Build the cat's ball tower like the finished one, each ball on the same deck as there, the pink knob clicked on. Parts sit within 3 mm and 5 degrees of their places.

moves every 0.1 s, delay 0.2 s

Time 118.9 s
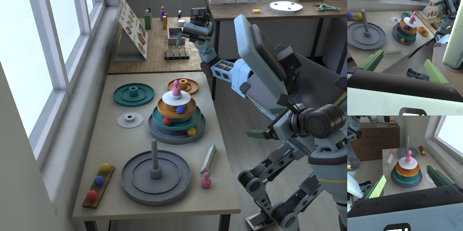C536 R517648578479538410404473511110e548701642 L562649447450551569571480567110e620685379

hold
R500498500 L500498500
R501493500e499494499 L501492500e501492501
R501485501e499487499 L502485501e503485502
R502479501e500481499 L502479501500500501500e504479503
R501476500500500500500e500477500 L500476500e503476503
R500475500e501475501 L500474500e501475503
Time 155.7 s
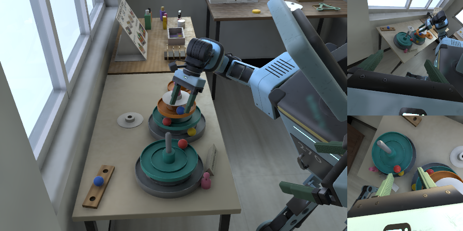C536 R501664494466589471434500575064e554661562 L558612362450551570572480567110e619648298

R471502550500513501500e507508501
R472508551501514501500e509508502
R474512551501514501500
R477514552501514501500e512508503
R482514554500514501500e514505504
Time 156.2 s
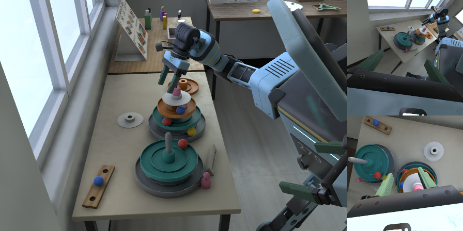C536 R488661520459589479453500588064e557665562 L558612362450551570572480567110e619648298

R488514556501514501500
R493514557501514501500
R500514557501514502500
R506514556501514502500
R512514555501513501500e521507504
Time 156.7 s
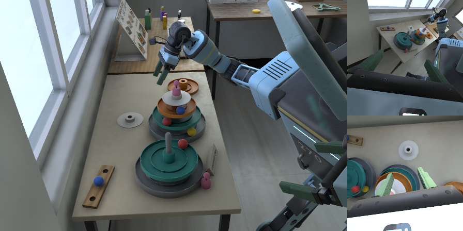C536 R480667549454588489477500597064e563670563 L558612362450551570572480567110e619647297

R518513554501513501500e523505505
R523513552501513501500
R526513550500513501500
R527514548500513500500
R528517547500512500500
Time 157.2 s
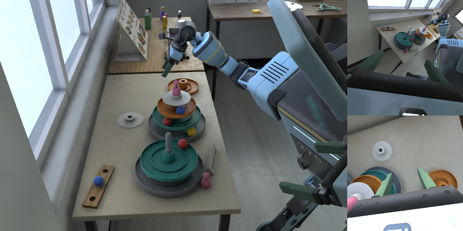C536 R486674575451587500499500600064e573675564 L558612362450551570572480567110e619648298

R527521545500511501500
R526526543500511501500
R522533538501510500500
R518538530501509500500
R511534518500506500500
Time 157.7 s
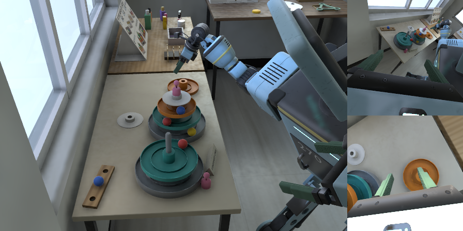C536 R502685603451587511523501597064e583681563 L558612362450551570572480567110e619648298

R505526508500503500500
R501514502
hold
hold
hold
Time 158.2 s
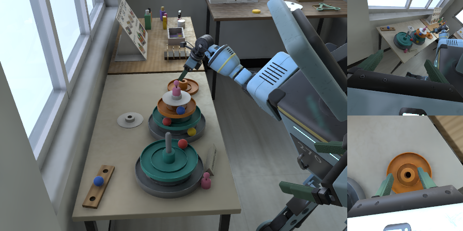C536 R507700612453587516532500595064e588686561 L558612362450552570572480567110e619648298

R500506501e499505497
R500514501
R500522502
R500525503
R501522502
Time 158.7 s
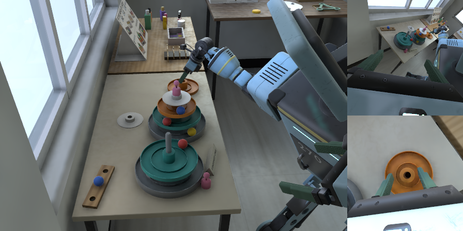C536 R507704612453587516532500595064e588688560 L558612362450552570572480567110e619648298

R500515500
R500508499
hold
hold
R500499500500500500460
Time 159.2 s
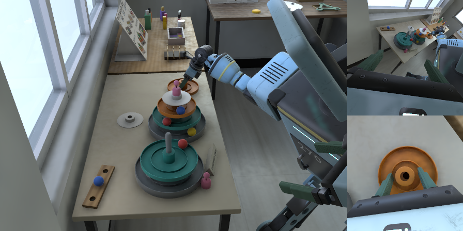C536 R507713612453587516532500595064e590691558 L558612362450551570572480567110e619648298

R500499500500500500460
R500499500500500500460
R500500500500500500460
R500500500500500500490
R500500500500500500490
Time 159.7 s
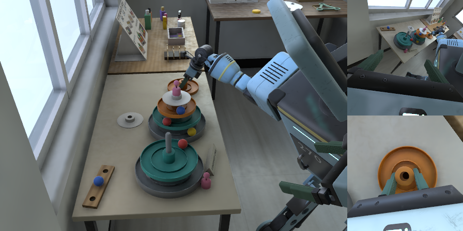C536 R507712612453587516532500595043e590691558 L558612362450551570572480567110e619648298

R500500500500500500490
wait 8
R500490500
R498477498
R493463493500498500500e491489506
R488455488500496500500
R481454481500495500500
R476459475500494500500
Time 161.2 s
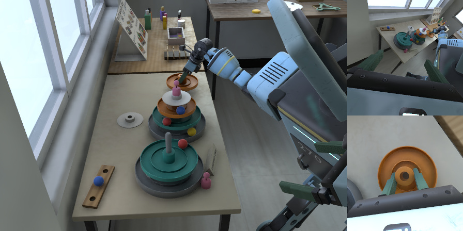C536 R506704611452587515531500595043e588688560 L558612362450552570572480567110e619647298

R471466470500493500500
R467472466500493500500
R464478464500493500500
R463482463500493501500
R463485462500492501500
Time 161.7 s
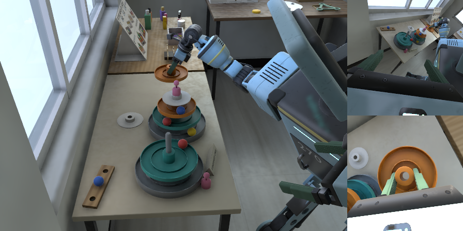C536 R493683597451587510520500598043e577678564 L558612362450552569572480567110e619648298

R463488461500492500500
R463491461500492500500
R464492460500492500500
R466492457499492501500
R469491455499491501500
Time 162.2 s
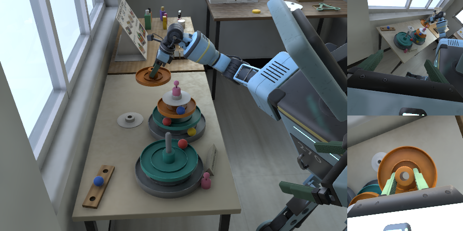C536 R471676575450587502504500600043e565669565 L558612362450552569572480567110e619647298

R474491453500491500500
R479491450500491500500
R485491448500491501500
R491490447500492501500
R497490446499492500500
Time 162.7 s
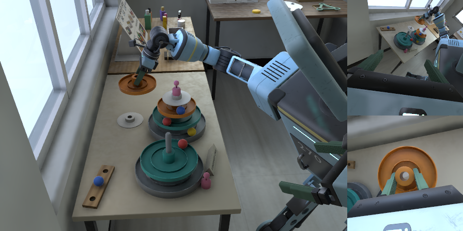C536 R456671549450587494488500599043e554656563 L558612362450552569572480567110e619647298

R503491445499491500500
R510491446500491500500
R516491447500491500500
R520491449499492500500
R524491451499492500500
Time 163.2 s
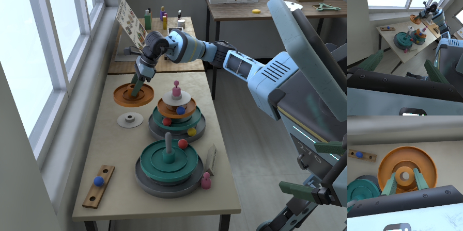C536 R457666520452586487473499596043e548647561 L558612362450552569572480567110e619647298

R527492453500492500500
R529493454500492500500
R530493454500492500500
R530494453499493499500
R530495453499493499500
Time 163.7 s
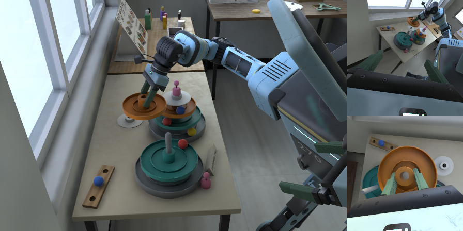C536 R471662494454586480459499591043e545642559 L558612362450552570572480567110e619647298

R530496454500493500500
R529498455500494500500
R527501457499495500500e488476486
R521506468499496500500e489486487
R513509480
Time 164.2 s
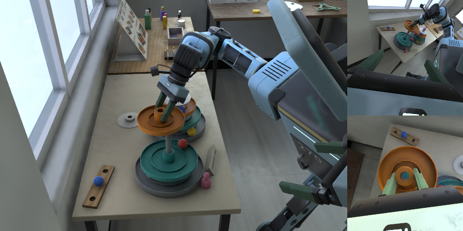C536 R487660469457586474449500586043e540630554 L558612362450552570572480567110e619647298

R505506491500499500500
hold
hold
hold
hold
hold
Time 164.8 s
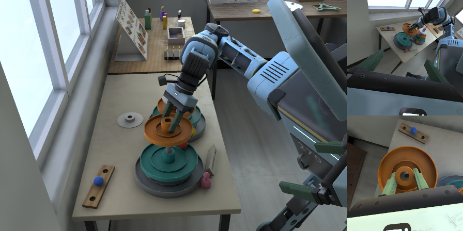C536 R492663462458586473446500584043e537625550 L558612362450551570572480567110e619647298

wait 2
R500504500
R500510501
R500514501
R500515500
R500522500
R500530500
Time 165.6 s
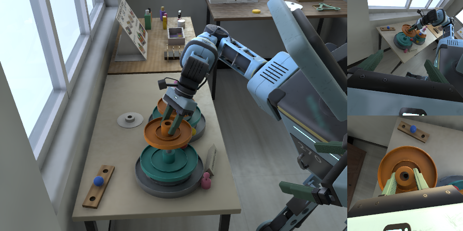C536 R491667462457586473446500584043e537626551 L558612362450551570572480567110e619647298

R500534500
R500533501
R501525501
R501516500
R500507500
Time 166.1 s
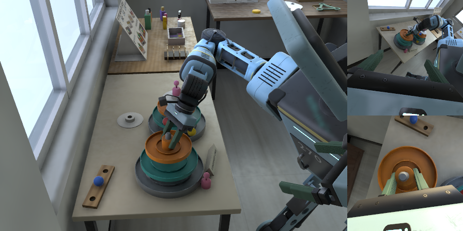C536 R491684462458586473446500584043e536630551 L558612362450552569572480567110e619647298

R500503500500500500517
hold
hold
hold
hold
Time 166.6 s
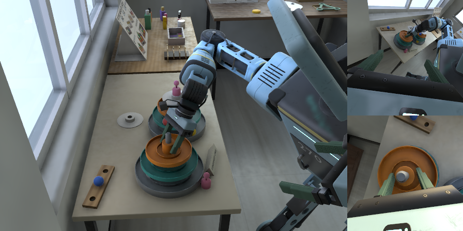C536 R491687462457586473446500584060e536631551 L558612362450551570572480567110e619647298

hold
R499489500
R499476500500500500496
R496462499
R491454497
R480458494
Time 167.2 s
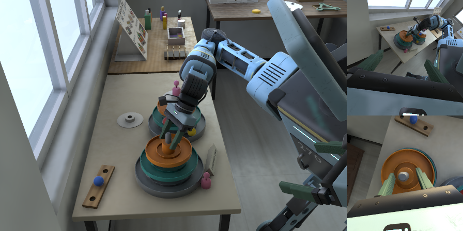C536 R491680462458586473446500584056e536630551 L558612362450551570572480567110e619647298

R468471490499499501500e490481484
R459496488e485489481
R456520488
R455531488500500501500
R455532488
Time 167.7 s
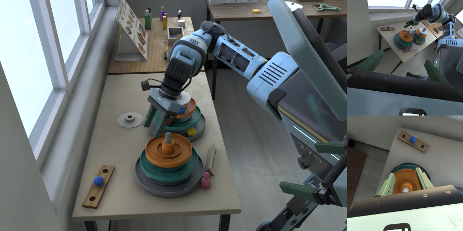C536 R476667458457586472445501584056e532621545 L558612362450552569572480567110e619647298

R456532488499500502500
R456532487
R455532488
R455532488e478515467
R456532488
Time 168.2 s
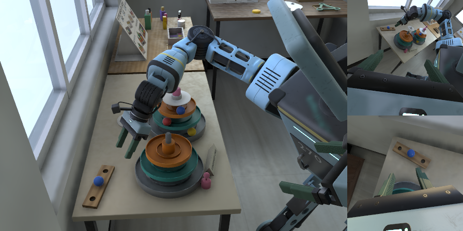C536 R452683451456585471445500584056e521620530 L558612362450552569572480567110e619647298

R459531488499500502500
R467524491
R478516494
R489508497
hold
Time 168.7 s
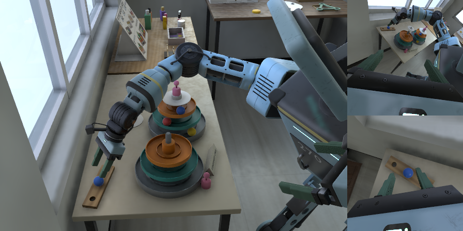C536 R432698445455584470445501584056e511628512 L558612362450552569572480567110e619647298

hold
R500501501
hold
R500507501
R500514501
R500522501
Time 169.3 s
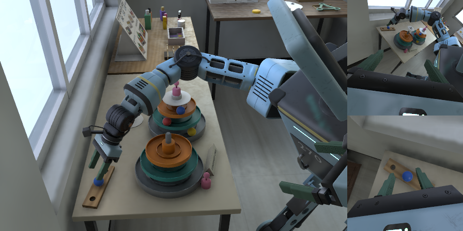C536 R430699444455584470445500584056e510630510 L558612362450551570572480567110e619647298

R500525501
R500522501
R500515500
R500508500
hold
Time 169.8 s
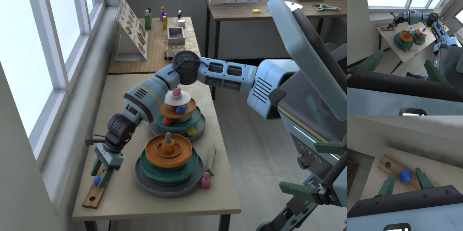C536 R430710445455584470445500584056e509635508 L558612362450552570572480567110e619647298

hold
R500500499500499500494
hold
R500500500500500500494
hold
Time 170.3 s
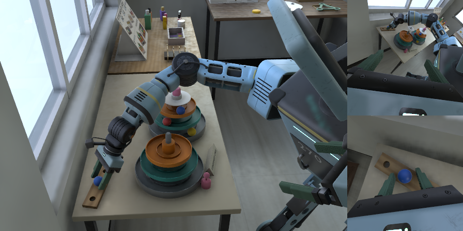C536 R430712445455584470445500583050e509636507 L558612362450551570572480567110e619647298

R500500500500500500494
hold
R500500500500500500494
hold
R500500500500500500494
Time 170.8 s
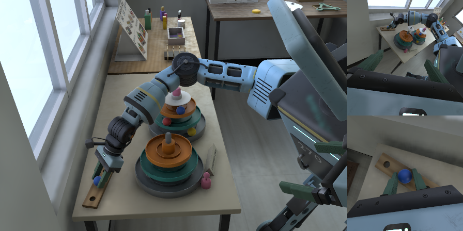C536 R430712445455584470445500583038e509636507 L558612362450551570572480567110e619647298

hold
hold
hold
R501488500
R503475500500501500500
R510461502500505499500e506479512
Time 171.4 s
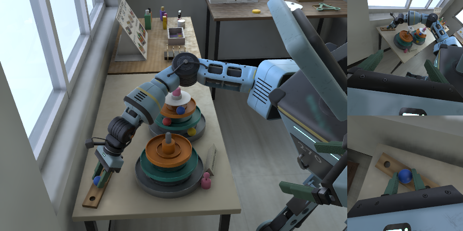C536 R430712445455584470445500583034e509636507 L558612362450551570572480567110e619647298

R518454504501510498500e509472514
R525451505501514498500e513467516
R532454506500515498500
R538460507500516498500
R542463508501517498500
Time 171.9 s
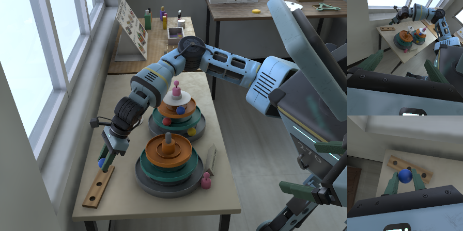C536 R439689446452585477459501591034e513623514 L558612362450551570572480567110e619647298

R545467508501518497500
R548470508501519497500
R550474509501519497500e514481509
R552477509501519497500e514483508
R554482509500519497500e514483507
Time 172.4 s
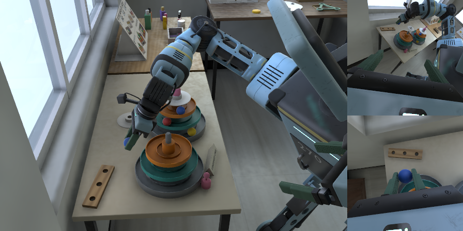C536 R460672450451587492486502599034e522609521 L558612362450551570572480567110e619648298

R556488509500518497500e513483503
R557495509501517497500e510485501
R556505509501517497500e507488497
R548521507501516497500e501492492
R537534506501514497500e494499486
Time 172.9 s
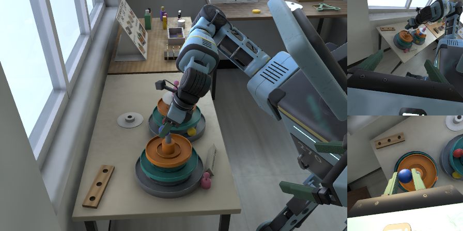C536 R489664455454588508519502598034e529600525 L558612362450551570572480567110e619647298

R522535504500509498500
R510528502500504499500
R503516501500502499500
hold
R500500499
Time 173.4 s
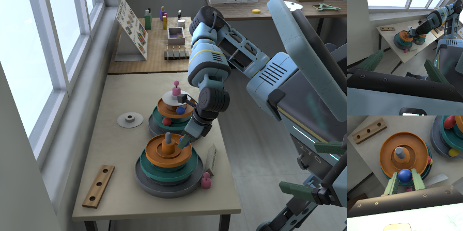C536 R505679458459590517539500592034e527599520 L558612362450552570572480567110e619648298

hold
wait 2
R500509500
R500518500
R500521500
R500518500
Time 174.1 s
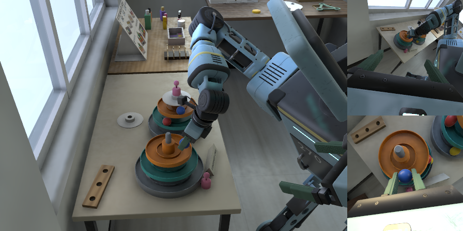C536 R505681457460590517540500592034e526600518 L558612362450551570572480567110e619648298

R500511500
R501504500500500500516
hold
R500500500
hold
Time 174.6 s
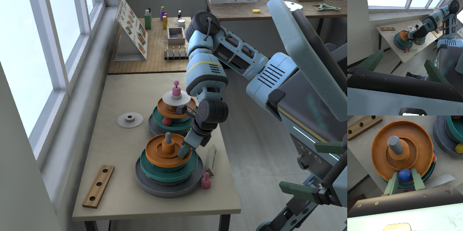C536 R505688457460590517540500592038e523603516 L558612362450552570572480567110e619648298

hold
hold
R500491500
R499480501
R498467503500497501500
R496459506500494501500
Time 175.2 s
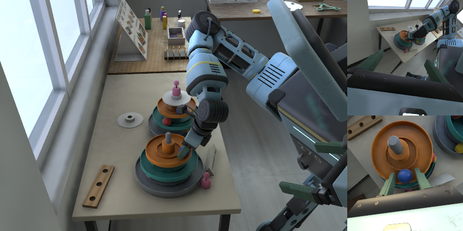C536 R505687457460590517539500592050e523602516 L558612362450552570572480567110e619648298

R492456511500491501500e519499533
R487458518501490502500e518508538
R481466526501489502500e517518541
R478477532500488502500e517528544
R476495536500488502500e515540544
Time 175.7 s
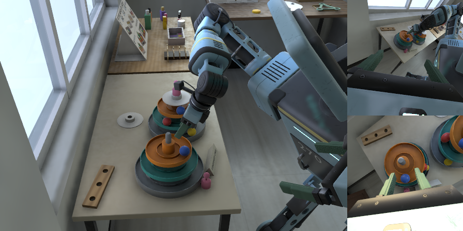C536 R502666462456589512528501596050e532601530 L558612362450551570572480567110e619648298

R475510537501488502500
R476516537501489502500
R477514534501491502500
R482509527501494501500
R488503519
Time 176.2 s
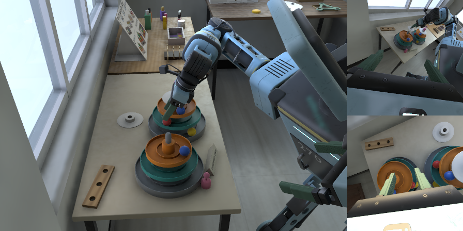C536 R489664481451587503507501600050e541623553 L558612362450551570572480567110e619648298

R494500510
R498500503500500501500
R500500500
hold
hold
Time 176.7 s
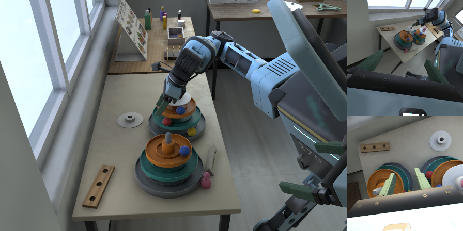C536 R483666490450587500501500600050e544635558 L558612362450551570572480567110e619647298

B500498500
B499494500
B499489500
B498484500
B498480500
